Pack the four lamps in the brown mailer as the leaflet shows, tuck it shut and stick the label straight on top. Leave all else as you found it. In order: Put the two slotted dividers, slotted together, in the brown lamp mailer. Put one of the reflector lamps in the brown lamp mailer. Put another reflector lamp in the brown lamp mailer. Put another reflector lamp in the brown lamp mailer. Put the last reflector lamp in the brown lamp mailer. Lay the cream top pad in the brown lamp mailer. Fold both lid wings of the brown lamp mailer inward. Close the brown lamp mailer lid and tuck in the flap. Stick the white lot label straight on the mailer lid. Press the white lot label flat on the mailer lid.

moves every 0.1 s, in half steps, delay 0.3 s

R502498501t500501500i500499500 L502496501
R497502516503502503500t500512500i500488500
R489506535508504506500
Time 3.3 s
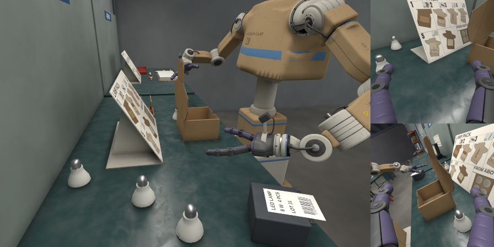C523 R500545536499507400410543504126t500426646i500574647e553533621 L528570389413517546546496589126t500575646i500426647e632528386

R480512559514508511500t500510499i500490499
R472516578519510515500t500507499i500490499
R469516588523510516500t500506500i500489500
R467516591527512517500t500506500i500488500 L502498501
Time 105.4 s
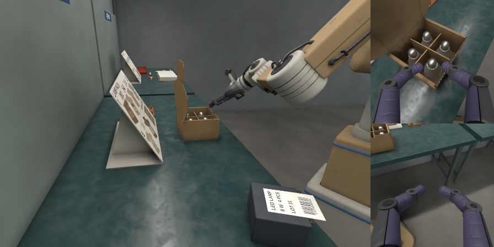C523 R640552537419556518522500598022t500480646i500519646e748488524 L533565463445566550567500574030t500524646i500477646e562520366

B501499501
B503496505
R501498498 B505492512
B508487520
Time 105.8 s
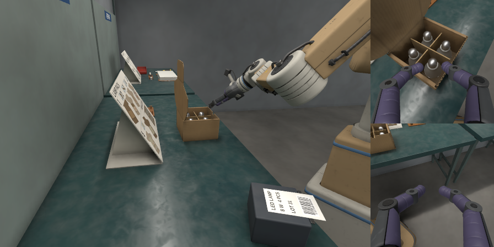C523 R640551536419556518522500598022t500480646i500519646e748488524 L533566463445566550567500574030t500524646i500477646e562520366

B512482526
B516477533
B519473539
B522469546
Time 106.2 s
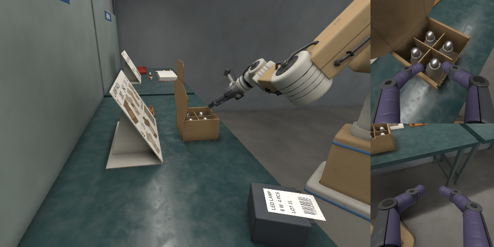C523 R636551540419556515518500598022t500480646i500519646e745488531 L532566462443566548564500577030t500524646i500477646e564520366

B525465551
B528461558
B530459562
B533455567
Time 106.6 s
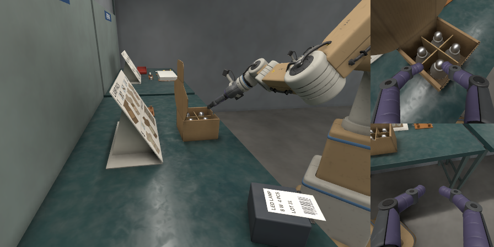C523 R623551550417556505505500600022t500480646i500519646e734488553 L530566460437566541554500584030t500524646i500477646e573520369

L501498498 B535453570
B537450576
B538449578
B540446581
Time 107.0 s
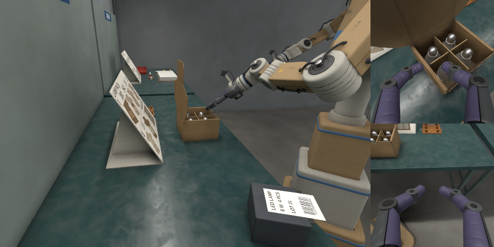C523 R602551563418556489486500599022t500480646i500519646e711488585 L527566456431566528537500593030t500524646i500477646e586520374

B542444583
B543444585
B544443587
B543444585
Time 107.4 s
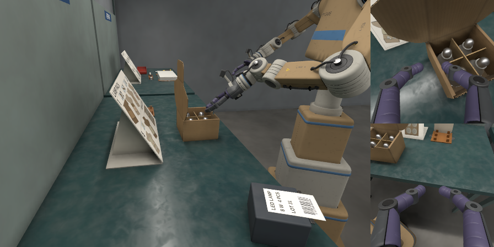C523 R573551572423556470464500593022t500480646i500519646e674488618 L525566451426566511515500599030t500524646i500477646e601520384

B543444585
B542445584
B541445583
B540446581
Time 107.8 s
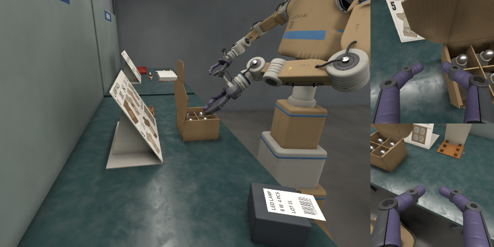C523 R538552574433556451441500581022t500480646i500519646e625488644 L523566445426566492489500599030t500524646i500477646e614520400

B540447579
B538449576
B536451574
B534454569
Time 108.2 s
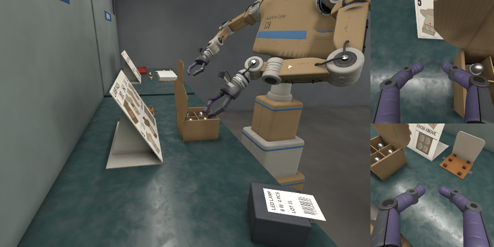C523 R507551567447556437423500564022t500480646i500519646e573488657 L524566438430566474465500594030t500524646i500477646e623520417

B532458564
B529460559
B526464553
B523468547
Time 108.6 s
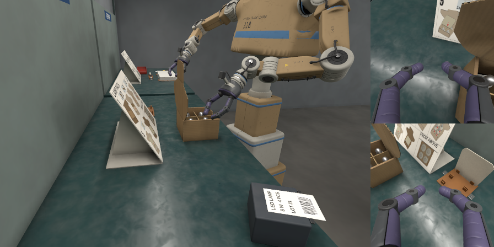C523 R482551555462556427411500546022t500480646i500519646e526488657 L525566433437566459446500584030t500524646i500477646e627520434

B520472542
B517476536
B514480529
B510485522
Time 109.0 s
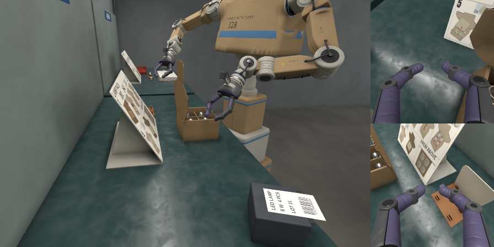C523 R465552544474556422405500532022t500480646i500519646e491488651 L527566430444566450434500575030t500524646i500477646e627520446

B507489516
B503494508
hold
hold
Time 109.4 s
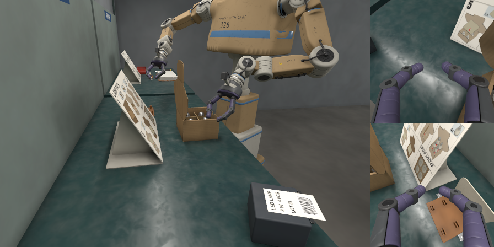C523 R457552537480556420403500524022t500480646i500519646e473488645 L528566428448566446428500569030t500524646i500477646e627520453

hold
hold
R483500512503494500500
R464502522508486499500
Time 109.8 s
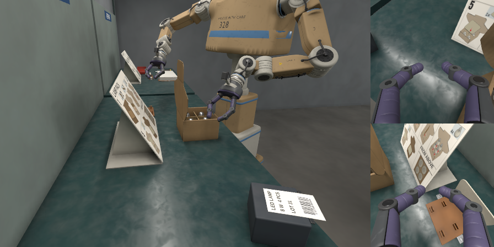C523 R457551536481556420403500523022t500480646i500519646e470488644 L529566428449566445427500568030t500524646i500477646e626520455

R443504531511478499500
R430504535511474499500
R420506538514472499500
R417508535514472499500
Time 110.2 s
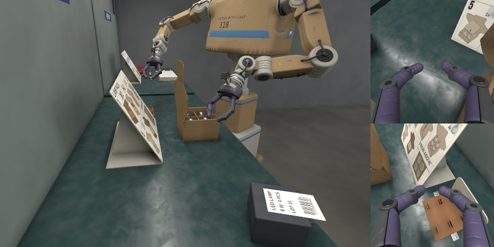C523 R451552539486559421401499517022t500480646i500519646e470485644 L528566428449566445427500569030t500524646i500477646e626520455

R419510532513472500500
R425514529513472500500
R441514522510478500500
R460512514507484501500
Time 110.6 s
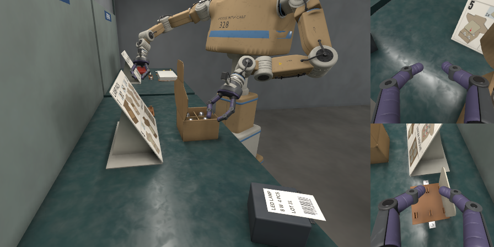C523 R434555547503566425400500496022t500480646i500519646e466483640 L528566428449566445427500569030t500524646i500477646e626520455

R480508509
R495500503503498503500
hold
hold
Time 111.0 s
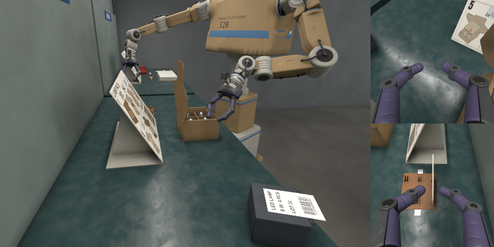C523 R423558552514570430402501481022t500480646i500519646e461484625 L528566428449566445427500569030t500524646i500477646e626520455

R507510485
R509520466500498500500
R510526459
R509526461500498500500
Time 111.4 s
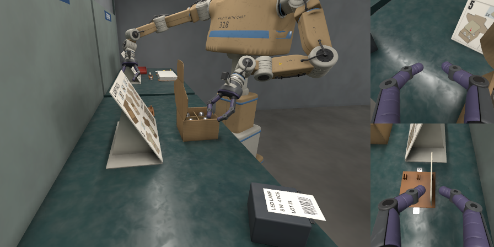C523 R422559552513571431402500481022t500480646i500519646e460484624 L529566428449566445427500569030t500524646i500477646e626520455

R511528465
R510522469
R510520475
R509518479
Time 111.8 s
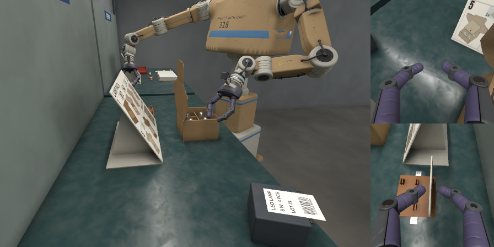C523 R423565543515570431402501479022t500480646i500519646e460487615 L528566428449566445427500569030t500524646i500477646e626520455

R506508489
R504500495
hold
hold
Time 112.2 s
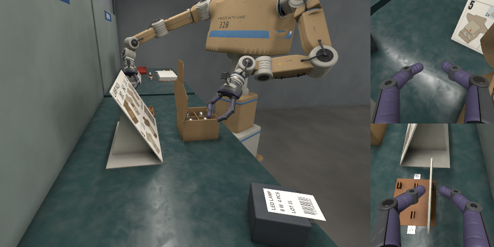C523 R425570538515570431402501479022t500480646i500519646e460491608 L529566428449566445427500569030t500524646i500477646e626520455

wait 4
R504494501
hold
hold
hold
